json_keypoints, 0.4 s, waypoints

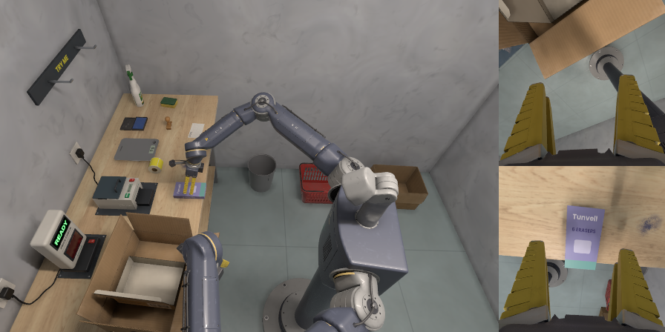R 711 -311 90, 23 3 -97, 12 -99 0, 110. L 470 201 295, 0 0 -100, -35 -94 0, 110. Camera 314 489 1254, 8 -63 -77, -99 -15 1
{"right": {"points": [683.0, -315.2, 206.4, 703.2, -246.9, 90.0, 718.8, -375.8, 89.6]}, "left": {"points": [469.6, 200.7, 414.8, 447.1, 139.5, 294.9, 492.0, 261.6, 294.7]}}

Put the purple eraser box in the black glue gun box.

{"right": {"points": [681.5, -317.5, 127.2, 701.9, -249.1, 10.8, 717.4, -378.4, 10.4]}}
